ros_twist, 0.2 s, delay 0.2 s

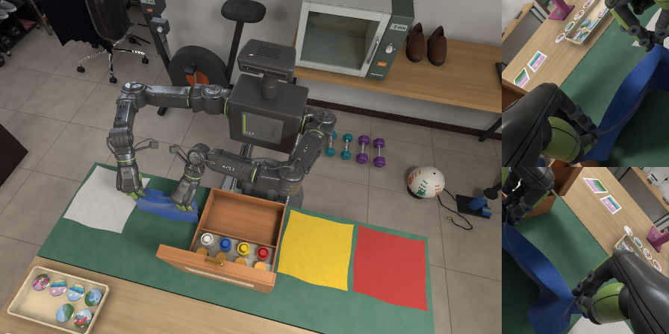R 471 -351 883, 0 1 -100, 92 40 0, 0, tips 16 42 123, 25 51 126, 7 49 124, -10 43 56, -22 42 51. L 457 -187 874, 0 0 -100, -96 29 0, 0, tips 16 -35 123, 21 -48 125, 3 -45 125, -13 -47 122, -28 -49 110. Base. Camera 844 170 1864, -52 -15 -84, -29 96 1

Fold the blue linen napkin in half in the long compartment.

right_twist: {linear: {x: -0.044, y: 0.034, z: 0.127}, angular: {x: 0.00, y: 0.00, z: 0.00}}
right_gripper: {position: 0.000}
right_thumb: {thumb_x: 0.000, thumb_y: 0.000, thumb_z: 0.000}
right_index: {index_x: 0.000, index_y: 0.000, index_z: 0.000}
right_middle: {middle_x: 0.000, middle_y: 0.000, middle_z: 0.000}
right_ring: {ring_x: 0.000, ring_y: 0.000, ring_z: 0.000}
right_little: {little_x: 0.000, little_y: 0.000, little_z: 0.000}
left_twist: {linear: {x: -0.045, y: 0.033, z: 0.129}, angular: {x: 0.00, y: 0.00, z: 0.00}}
left_gripper: {position: 0.000}
left_thumb: {thumb_x: 0.000, thumb_y: 0.000, thumb_z: 0.000}
left_index: {index_x: 0.000, index_y: 0.000, index_z: 0.000}
left_middle: {middle_x: 0.000, middle_y: 0.000, middle_z: 0.000}
left_ring: {ring_x: 0.000, ring_y: 0.000, ring_z: 0.000}
left_little: {little_x: 0.000, little_y: 0.000, little_z: 0.000}
cmd_vel: {linear: {x: 0.000, y: 0.000}, angular: {z: 0.00}}
